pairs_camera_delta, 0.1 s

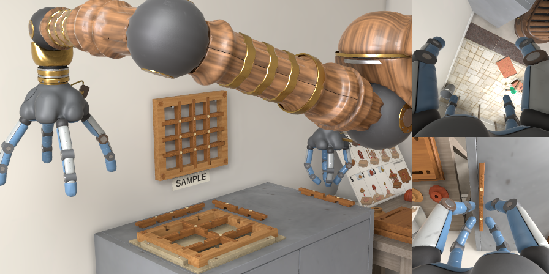R 402 140 1923, 2 98 20, -100 0 8, 39, tips 0 -29 179, 29 0 179, 0 29 179, -29 0 179. L -298 68 1170, -2 97 26, 90 -9 43, 195, tips 0 110 179, 110 0 179, 0 -110 179, -110 0 179. Base. Camera 600, -2 -98 -20

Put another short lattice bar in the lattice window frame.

R: position x=+1 y=+5 z=+1 rotation rx=+0.3 ry=+0.2 rz=-0.1 grip=-1 thumb thumb_x=+0 thumb_y=+0 thumb_z=+0 index index_x=+0 index_y=+0 index_z=+0 middle middle_x=+0 middle_y=+0 middle_z=+0 ring ring_x=+0 ring_y=+0 ring_z=+0 | L: position x=+0 y=+0 z=-1 rotation rx=+0.0 ry=+0.0 rz=+0.0 | base forward=+0 left=+0 turn_left=+0.0
